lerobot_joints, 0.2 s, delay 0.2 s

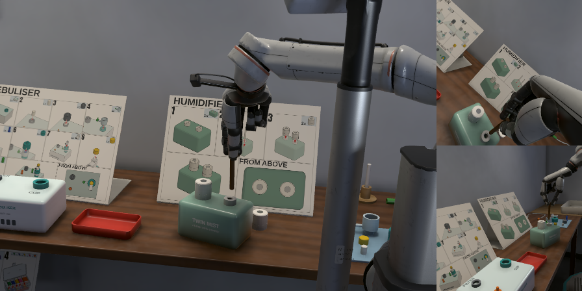R joints -59 -19 112 -62 79 45, 391 312 231, 11 0 -99, 99 2 11, 0, tips 21 54 176, 34 76 178, 9 74 177, -14 59 82, -30 58 74. Torso joints 281. Camera -992 379 688, 95 -2 -31, -1 -100 5
{"j1.pos": -59.4, "j2.pos": -18.8, "j3.pos": 111.9, "j4.pos": -61.9, "j5.pos": 78.7, "j6.pos": 45.5, "grip.pos": 0, "thumb_x.pos": 21.4, "thumb_y.pos": 53.7, "thumb_z.pos": 176.5, "index_x.pos": 33.5, "index_y.pos": 75.9, "index_z.pos": 178.1, "middle_x.pos": 9.3, "middle_y.pos": 74.1, "middle_z.pos": 177.4, "ring_x.pos": -14.4, "ring_y.pos": 59.2, "ring_z.pos": 82.1, "little_x.pos": -30.5, "little_y.pos": 58.0, "little_z.pos": 74.2, "t1.pos": 281.2}

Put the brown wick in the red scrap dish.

{"j1.pos": -60.8, "j2.pos": -18.6, "j3.pos": 111.9, "j4.pos": -62.8, "j5.pos": 78.8, "j6.pos": 48.5, "grip.pos": 0, "thumb_x.pos": 22.3, "thumb_y.pos": 59.5, "thumb_z.pos": 174.5, "index_x.pos": 32.6, "index_y.pos": 73.2, "index_z.pos": 177.2, "middle_x.pos": 9.0, "middle_y.pos": 71.4, "middle_z.pos": 176.1, "ring_x.pos": -14.7, "ring_y.pos": 59.6, "ring_z.pos": 81.9, "little_x.pos": -29.9, "little_y.pos": 58.0, "little_z.pos": 74.1, "t1.pos": 281.2}
